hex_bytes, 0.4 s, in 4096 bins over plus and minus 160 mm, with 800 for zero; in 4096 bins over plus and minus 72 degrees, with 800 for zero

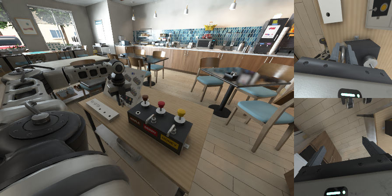R 374 36 -98, 0 100 0, -67 0 74, 110. L -148 332 473, -1 100 1, 84 0 54, 21. Base. Head 48 32. Camera 481, 0 54 84, 100 0 0

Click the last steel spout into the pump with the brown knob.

80080080080080080000064E9637B27F37F8B5DFFF800800800800800
